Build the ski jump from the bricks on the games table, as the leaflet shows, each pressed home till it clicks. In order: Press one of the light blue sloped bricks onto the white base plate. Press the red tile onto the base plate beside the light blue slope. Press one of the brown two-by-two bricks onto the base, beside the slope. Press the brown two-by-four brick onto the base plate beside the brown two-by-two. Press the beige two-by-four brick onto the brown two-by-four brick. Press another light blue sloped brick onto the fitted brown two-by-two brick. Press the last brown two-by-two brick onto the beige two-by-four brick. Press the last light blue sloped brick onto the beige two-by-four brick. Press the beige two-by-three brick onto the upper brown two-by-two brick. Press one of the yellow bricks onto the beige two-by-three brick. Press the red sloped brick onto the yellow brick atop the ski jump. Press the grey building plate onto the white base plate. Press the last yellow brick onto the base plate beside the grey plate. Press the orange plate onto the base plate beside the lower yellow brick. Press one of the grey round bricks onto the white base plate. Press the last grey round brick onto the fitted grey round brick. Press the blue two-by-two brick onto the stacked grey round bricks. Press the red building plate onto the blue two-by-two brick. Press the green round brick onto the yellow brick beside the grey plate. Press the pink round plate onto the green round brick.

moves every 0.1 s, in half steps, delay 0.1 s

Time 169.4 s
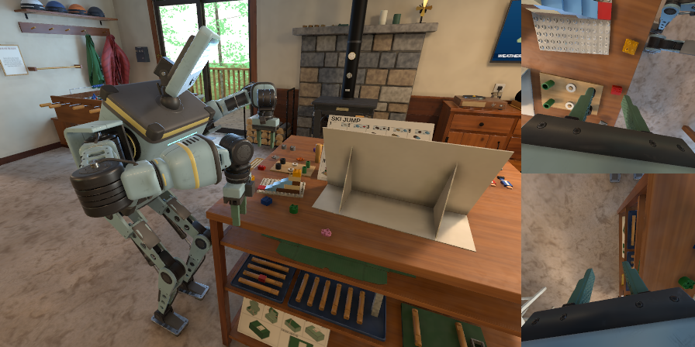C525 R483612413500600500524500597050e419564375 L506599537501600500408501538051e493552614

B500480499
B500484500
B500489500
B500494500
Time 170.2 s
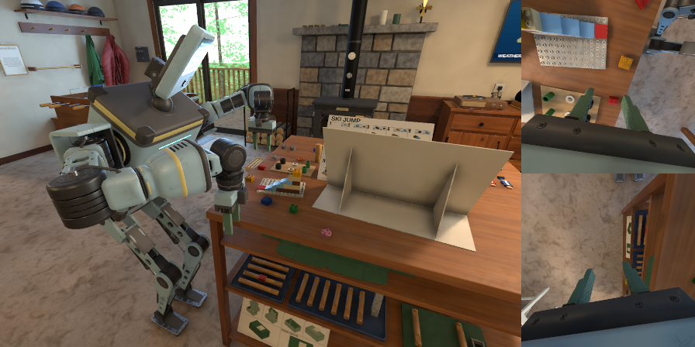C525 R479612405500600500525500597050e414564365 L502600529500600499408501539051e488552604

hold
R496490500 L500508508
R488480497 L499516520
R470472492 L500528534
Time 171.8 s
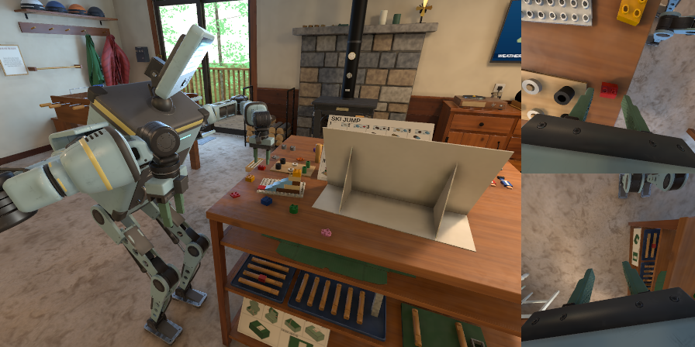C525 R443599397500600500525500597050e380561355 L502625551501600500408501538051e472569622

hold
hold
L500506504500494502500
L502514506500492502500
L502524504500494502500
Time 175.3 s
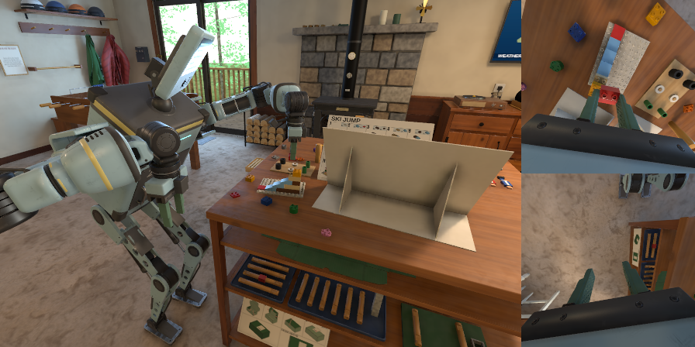C525 R443599397500600500525500597050e381561355 L534596495499600501511499599031e504547565

L511536485498516500500
L504528498
L500516502
hold
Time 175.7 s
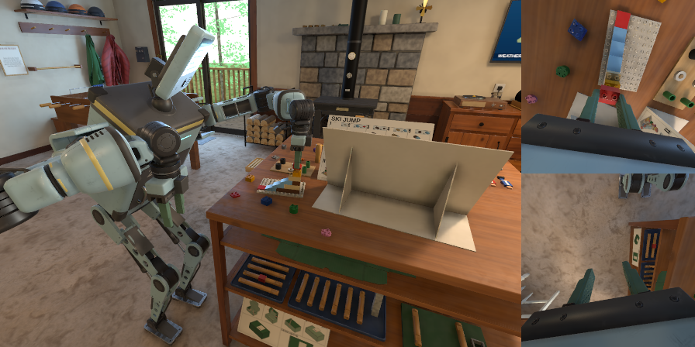C525 R443599397500600500525500597050e381561355 L537602489500600500525500597031e506551559

hold
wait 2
L502502504500496500500
L502504508500494500500
L502506508
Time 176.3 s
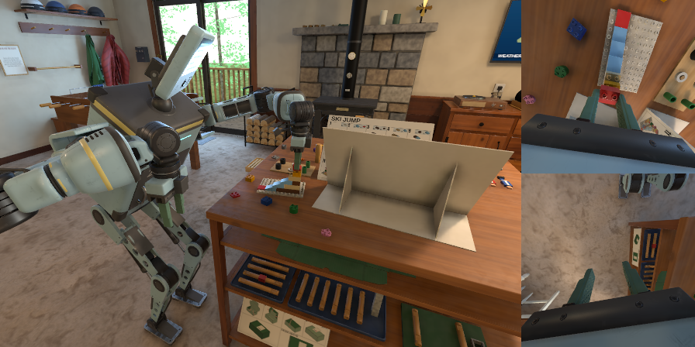C525 R443599397500600500525500597050e381561355 L537603490500600500524500597031e506551560

hold
hold
L500500498
hold
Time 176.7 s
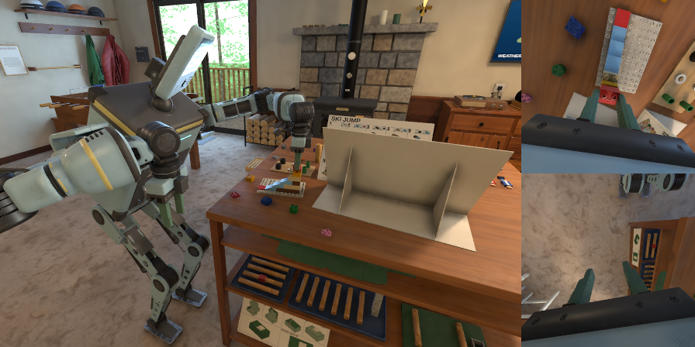C525 R443599397500600500525500597050e381561355 L537604491500600500523500597031e506552561

hold
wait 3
L500504500
L500508500
L500514500
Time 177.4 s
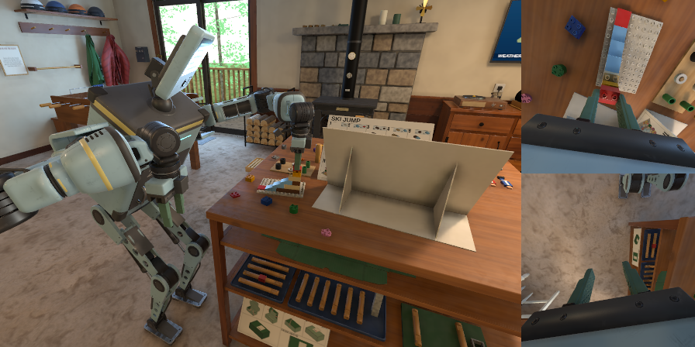C525 R443599397500600500525500597050e381561355 L537604491500600500523500597031e506552561

L500518500
L500524500
L500532500
R502502500 L500532500
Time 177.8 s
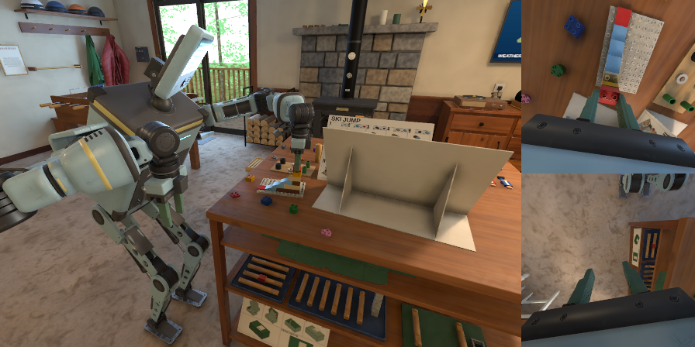C525 R443599397500600500525500597050e381561355 L537605491501600501523499597031e506552560

hold
hold
hold
L500514500e500500500
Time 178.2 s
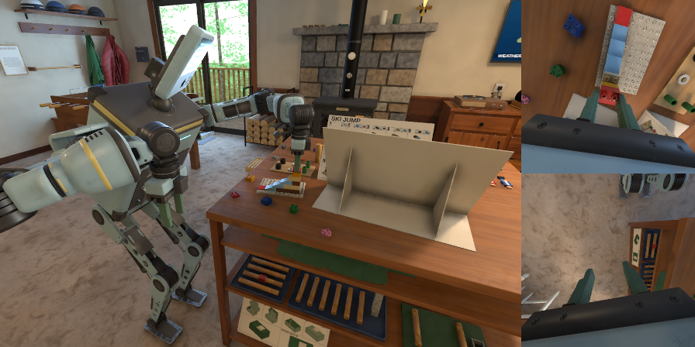C525 R443599397500600500525500597050e381561355 L537606491501600500523500597031e507553561

L500504500500502500520e498492502
L500502500
hold
hold
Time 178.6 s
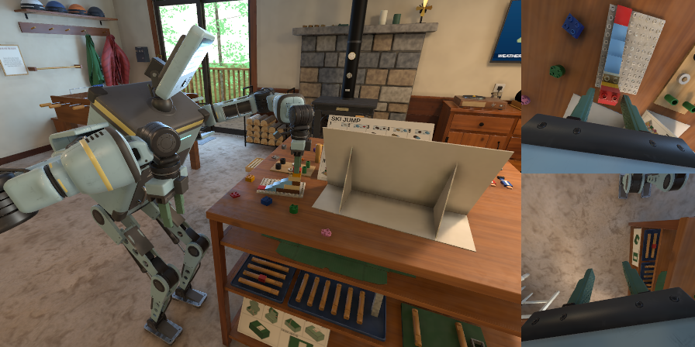C525 R443599397500600500525500597050e381561355 L537606491501600500523500597051e506552561

L500496500
L500484500
L500468504
L497446516500502500500
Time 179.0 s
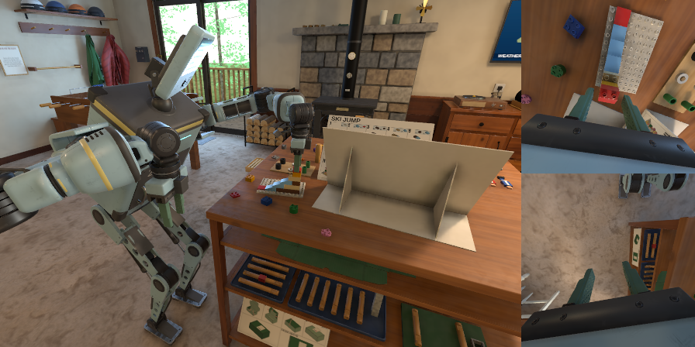C525 R443599397500600500525500597050e381561355 L537604491500600500523500597051e506551561

L494434536500506500500
L490446566500508500500
L487466589500510500500e479490583
L484484603500510502500e475500593
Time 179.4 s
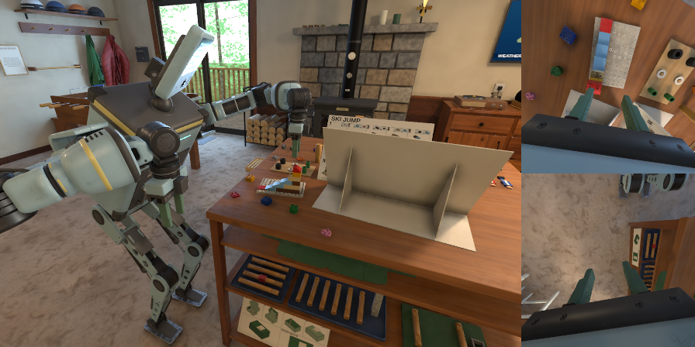C525 R443599397500600500525500597050e381561355 L535592501501600500528500596051e504547568

L484494605500510502500e471508592
L484500605500510500500
L482500605500510500500
L482500605502510502500
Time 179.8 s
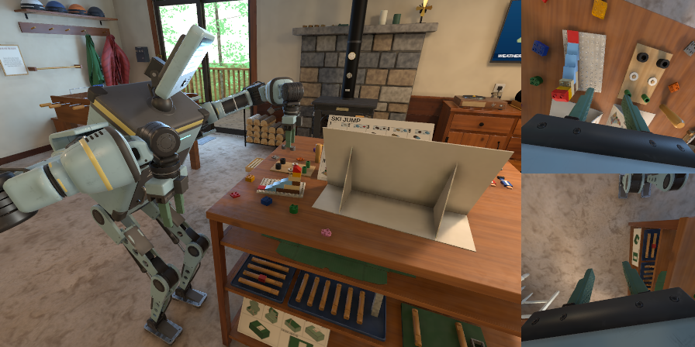C525 R443599397500600500525500597050e380561355 L531591527501600499536500593051e495550594

L484500605502508502500
L484500605500508500500
L484500605500510500500
L484500605502510500500
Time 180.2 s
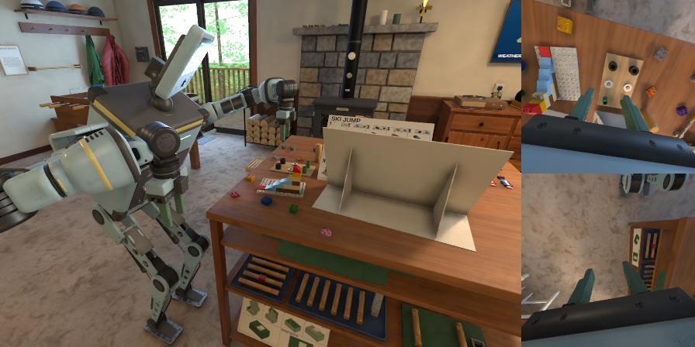C525 R443599397500600500525500597050e381561355 L527591550501600499543501590051e484557610

L484500605502510500500
L484504605500510500500
L484510603500510502500
L484528595502510502500
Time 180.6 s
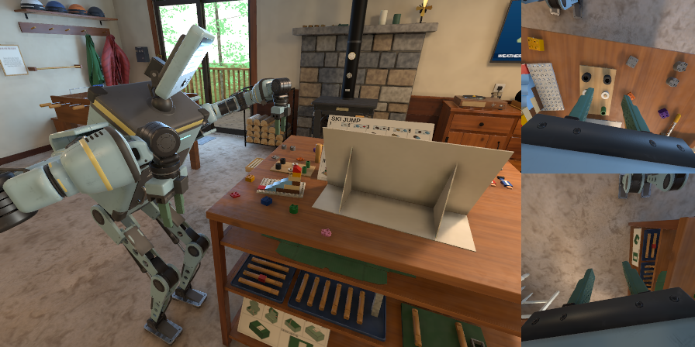C525 R443599397500600500525500597050e380561355 L524592570501600499549501587051e474563620

L487550585502510500500
L490576562500510500500
L494592538500508500500
L497596518500508500500
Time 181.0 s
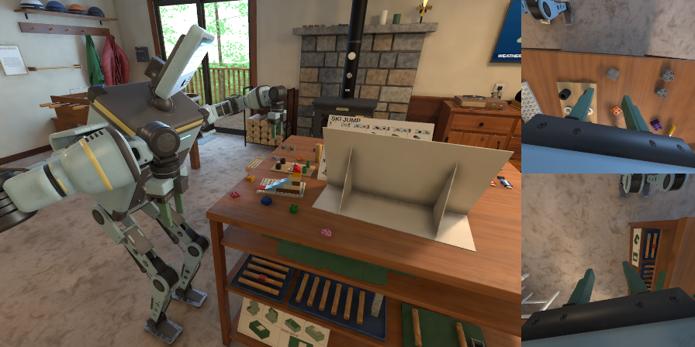C525 R443599397500600500525500597050e381561355 L521605586500600499555501583051e462571628

L500594504500508500500
L500580500500508500500e490512501
L500566500500506500500
L500544498
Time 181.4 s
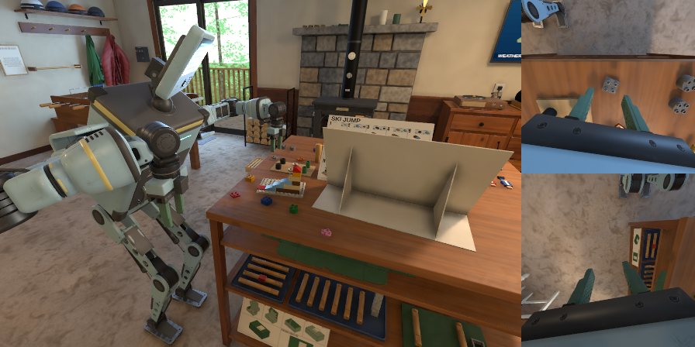C525 R443599397500600500525500597050e381561355 L521624588500600499560500580051e457574630

L500530498
hold
L500504500
hold
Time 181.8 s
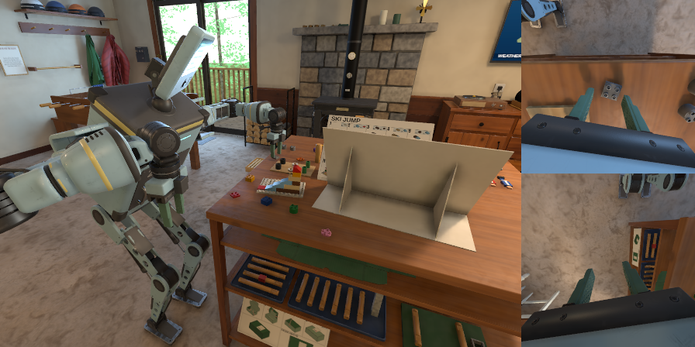C525 R443599397500600500525500597050e381561355 L521629587500600500560500580051e457574630

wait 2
L500502502500504500500
L500504506500510500500
L500506508502514500500
L500508508502512500500
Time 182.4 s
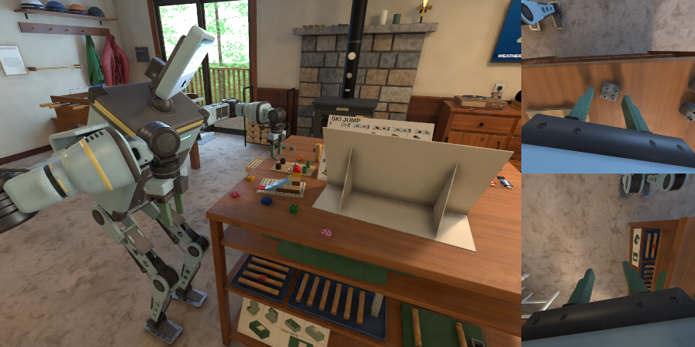C525 R443599397500600500525500597050e381562355 L521630588500600500565500576051e457574630

L500510504500506500500
L500512502
L500512500
L500512500
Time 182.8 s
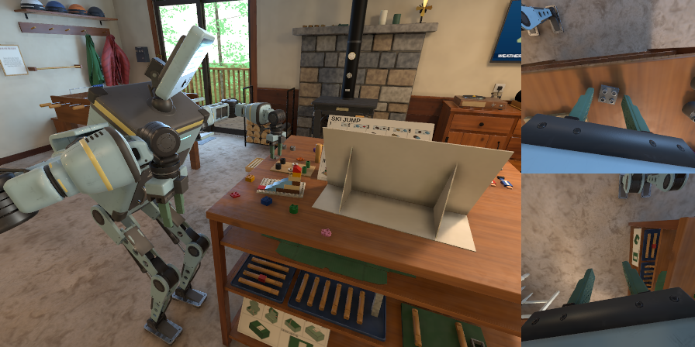C525 R443599397500600500525500597050e381562355 L521632589500600500567500574051e456574630

L500512500
L500512500
L500500500
hold
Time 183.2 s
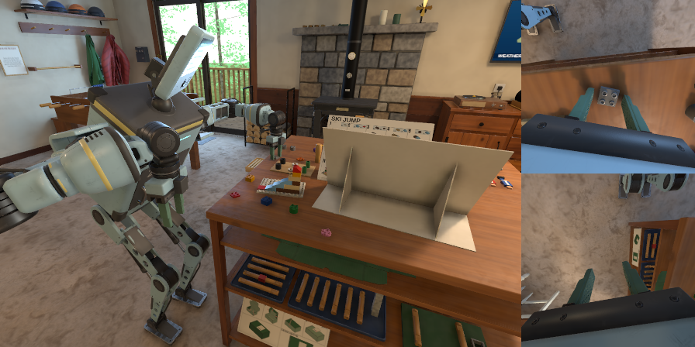C525 R443599397500600500525500597050e381561355 L521634589500600500567500574050e456574630

hold
hold
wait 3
L500496500
L500494500500500500460
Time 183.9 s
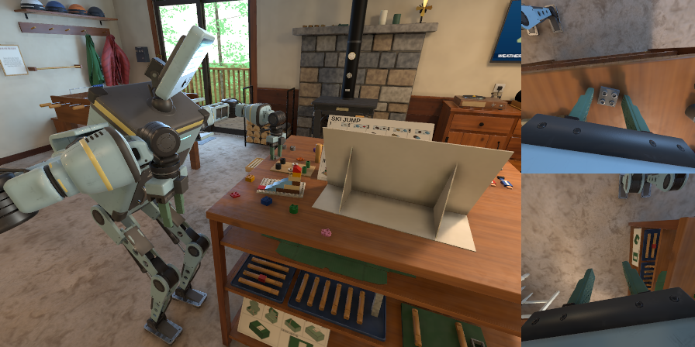C525 R443599397500600500525500597050e381562355 L521633589500600500567500574051e457574630

L500496500500500500460
L500498500500500500460
L500500500500500500468
hold
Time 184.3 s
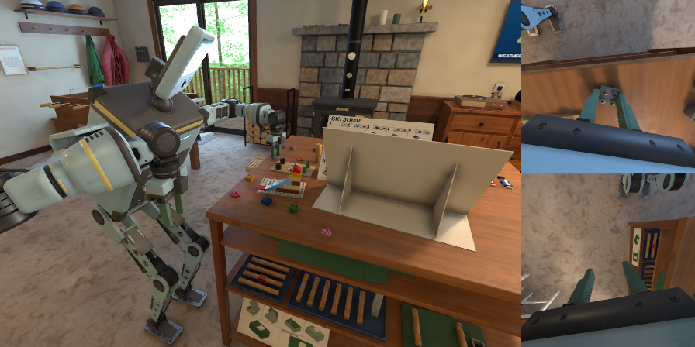C525 R443599397500600500525500597050e381562355 L521633589500600500567500574031e456574630

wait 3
L500484500
L502466498
L505444488500494500500
L507430474500488500500
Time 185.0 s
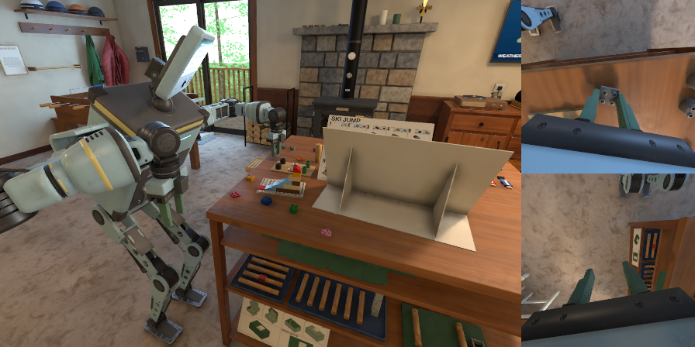C525 R443599397500600500525500597050e381562355 L521628589500600500567500574031e457574630

L513434447500486500500
L519450421502484500500
L524472405502484500500
L526490399500484500500
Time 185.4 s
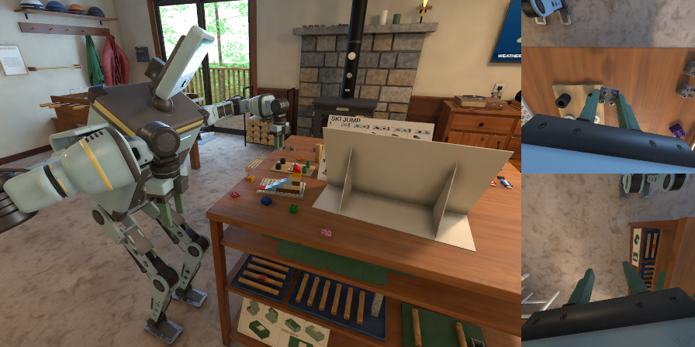C525 R443599397500600500525500597050e381561355 L525615575500600501558499581031e465571626

L526498397498484500500
Re500500502 L526500397498484500500e569474442
L526500399500484500500
L526498399500484498500
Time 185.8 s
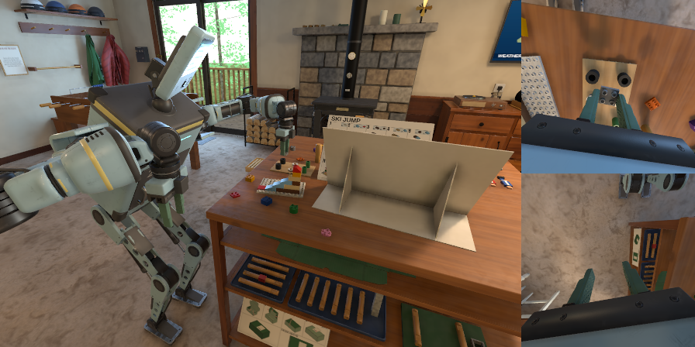C525 R443599397500600500525500597050e381561355 L531615553500600501547500588031e481566614

L524502397498484500500
L526502397498484500500
L526504399500484500500
L526508401500484498500e545488416
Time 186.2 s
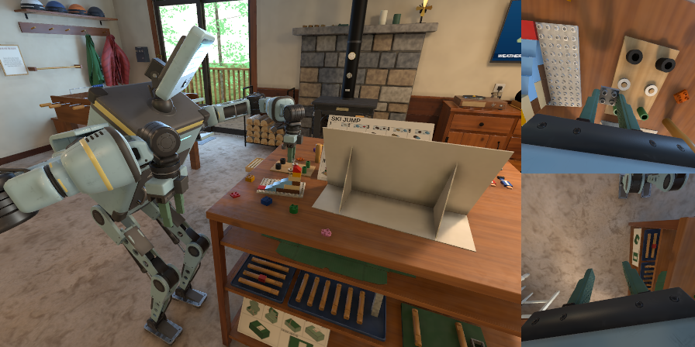C525 R443599397500600500525500597050e381561355 L536615531499600500536500593031e495562598

L524520405500486498500e539496418
L521532419500486500500e530502426
L513546447498488500500
L508548472498492498500
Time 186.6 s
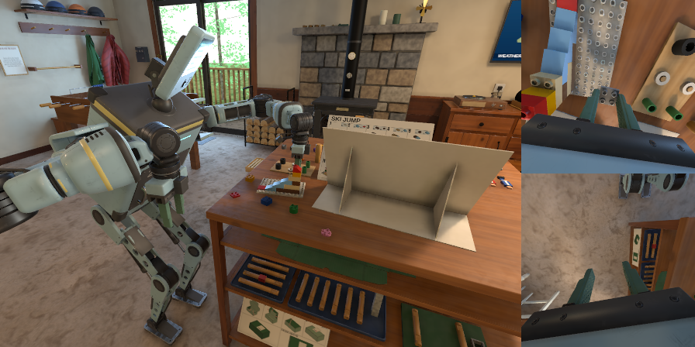C525 R443599397500600500525500597050e381561355 L541620512499600501526499597031e504562580

L502542492
L500528500
L500514502
hold
